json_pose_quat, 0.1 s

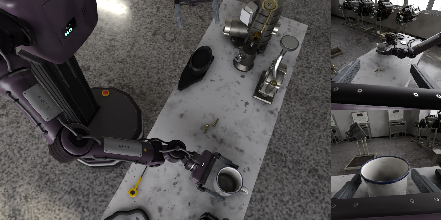R 764 -160 848, 98 -3 -18, -3 -100 0, 110. L 461 210 1114, 54 -78 -33, -83 -56 -3, 110. Camera 641 -412 1747, -19 40 -90, 90 44 1
{"right": {"position": [0.764, -0.160, 0.848], "rotation": [0.010, 0.767, -0.010, 0.642], "gripper": 0.110}, "left": {"position": [0.461, 0.210, 1.114], "rotation": [0.260, 0.715, -0.390, 0.519], "gripper": 0.110}}

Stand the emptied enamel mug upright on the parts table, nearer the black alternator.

{"right": {"position": [0.749, -0.160, 0.857], "rotation": [0.011, 0.773, -0.010, 0.634]}}
